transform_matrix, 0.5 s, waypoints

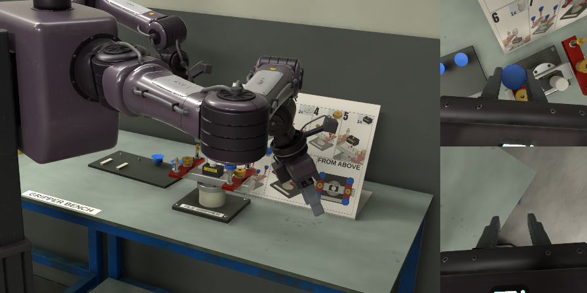R 393 -405 182, 37 -20 -91, -49 -87 0, 43. L 482 80 178, 39 -4 -92, -11 -99 -1, 35. Base. Camera -486 -1145 714, 61 71 -35, 77 -64 3
right matrix: 0.791 -0.486 0.372 0.393 -0.442 -0.874 -0.203 -0.405 0.424 -0.004 -0.906 0.182; gripper: 0.043
left matrix: 0.915 -0.110 0.388 0.482 -0.104 -0.994 -0.037 0.080 0.389 -0.006 -0.921 0.178; gripper: 0.035
base: 0.000 0.000 0.000

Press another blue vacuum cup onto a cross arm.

right matrix: 0.791 -0.486 0.372 0.393 -0.441 -0.874 -0.204 -0.404 0.425 -0.002 -0.905 0.183
left matrix: 0.914 -0.112 0.390 0.482 -0.104 -0.994 -0.043 0.081 0.392 -0.001 -0.920 0.171; gripper: 0.000
